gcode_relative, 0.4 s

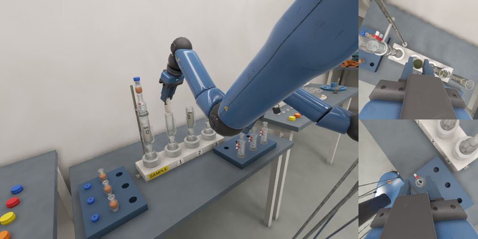R 445 -107 175, 25 43 -87, 86 -50 0, 43. L 681 121 335, 49 9 -87, 18 -98 0, 27. Camera 41 509 533, 76 -53 -39, -60 -80 -9

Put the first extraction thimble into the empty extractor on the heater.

T1 G91 G1 X0.8 Y-0.6 Z-11.5 A-0.1 B-0.2 C0.3 S43.0
T2 G91 G1 X-0.2 Y0.2 Z-12.5 A0.0 B0.0 C-0.2 S26.0
